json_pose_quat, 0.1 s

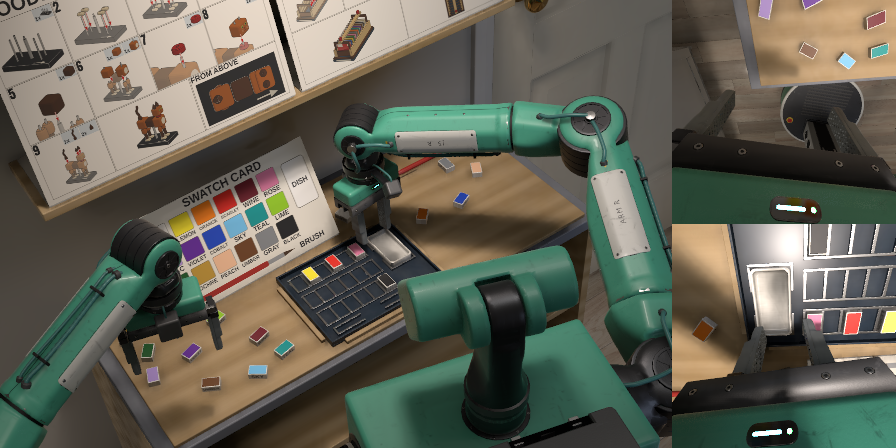R 639 -41 54, -9 -3 -100, -38 92 1, 44. L 401 341 167, 0 0 -100, 0 -100 0, 110. Base. Camera -605 333 1331, 70 -17 -70, -32 -95 -8
{"right": {"position": [0.639, -0.041, 0.054], "rotation": [0.047, 0.195, -0.980, 0.006], "gripper": 0.044}, "left": {"position": [0.401, 0.341, 0.167], "rotation": [0.001, 1.000, 0.001, -0.002], "gripper": 0.110}, "base": [0.000, 0.000, 0.000]}

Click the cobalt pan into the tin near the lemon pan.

{"right": {"position": [0.651, -0.091, 0.053], "rotation": [0.038, 0.225, -0.973, 0.005]}}
